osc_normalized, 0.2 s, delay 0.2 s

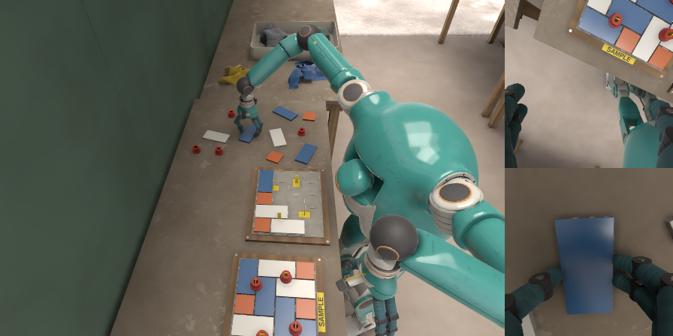R 322 -566 16, 0 1 -100, -77 63 1, 50, tips 0 -36 145, 12 32 146, -12 32 146. L 322 346 284, 0 0 -100, 0 -100 0, 126, tips 0 75 145, 12 -74 147, -12 -74 147. Base. Camera 598 570 995, -16 -67 -72, -96 29 -5

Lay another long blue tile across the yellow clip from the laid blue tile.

[-0.001, 0.024, 0.120, -0.003, -0.002, 0.014, 0.44, 0.000, 0.000, 0.000, 0.000, 0.000, 0.000, 0.000, 0.000, 0.000, 0.000, 0.000, 0.000, 0.000, 0.000, 0.000, -1.00, 0.000, 0.000, 0.000, 0.000, 0.000, 0.000, 0.000, 0.000, 0.000, 0.000, 0.000, 0.000]
